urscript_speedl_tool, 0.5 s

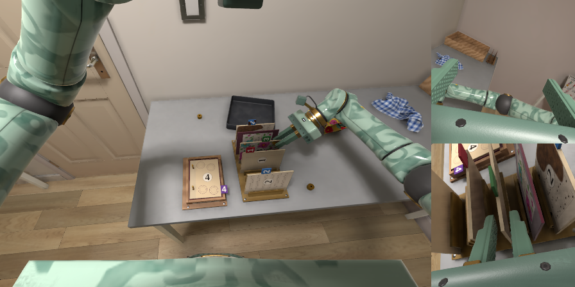R 220 489 362, -73 65 -21, -9 21 97, 18. L 117 20 225, 99 7 15, 17 -23 -96, 110. Base. Head 0 54. Camera 594, 0 81 59, 100 0 0

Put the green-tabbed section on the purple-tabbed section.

speedl(in_tool([-0.001, 0.000, 0.003, 0.00, 0.00, 0.00]), a=5) # right
rq_move(232) # right
speedl(in_tool([0.000, 0.000, 0.000, 0.00, 0.00, 0.00]), a=5) # left
rq_move(0) # left
set_base([0.000, 0.000, 0.000])
set_head([0.00, 0.00])
